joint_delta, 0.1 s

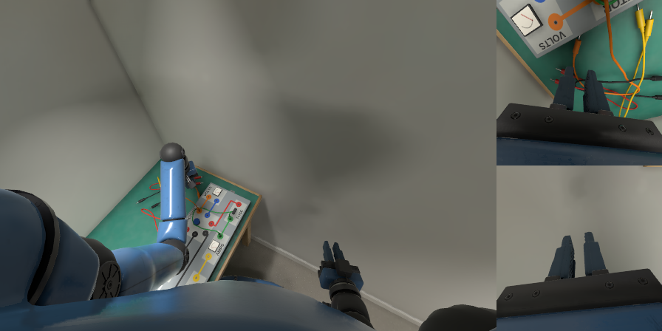R joints 0 -62 144 -1 -21 1, 284 -216 215, 87 0 -49, 0 100 0, 18. L joints 16 10 101 2 -108 19, 485 324 112, 6 -1 -100, -56 83 -4, 18. Torso joints 766. Base. Camera 102 11 861, 57 9 -82, 16 -99 0

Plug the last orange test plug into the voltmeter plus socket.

L520581369525465497500 B500500500
